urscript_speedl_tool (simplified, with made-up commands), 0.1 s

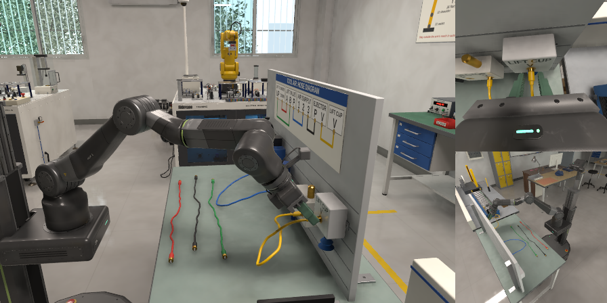R 201 390 698, 65 75 8, 12 1 -99, 28. Base. Camera 570, 0 31 95, 100 0 0

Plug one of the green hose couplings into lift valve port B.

speedl(in_tool([-0.024, -0.020, -0.173, -0.09, -0.08, 0.03]), a=5)
rq_move(190)
set_base([0.000, 0.000, 0.00])
